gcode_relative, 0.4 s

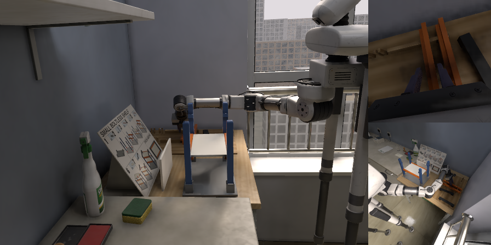R 802 -406 58, 1 -57 -82, -100 -1 0, 38. Base. Camera 596 1189 579, 12 -95 -28, -99 -11 -5

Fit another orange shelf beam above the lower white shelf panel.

G91 G1 X-0.2 Y-12.9 Z-18.5
